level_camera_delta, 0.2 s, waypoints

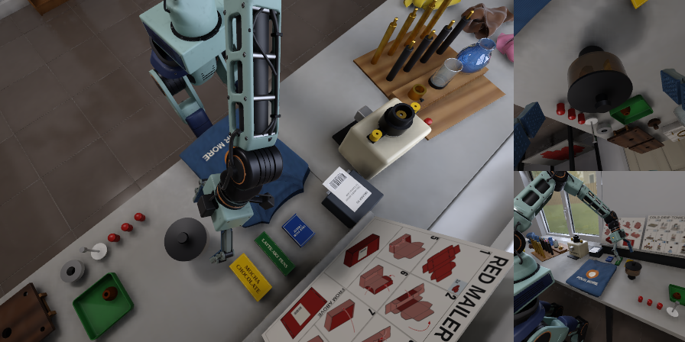R -143 599 86, -45 86 -22, 36 -5 -93, 138. Base. Camera 759, -4 93 36, 100 4 0

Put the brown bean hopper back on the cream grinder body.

R485518496497501510500 B500500500
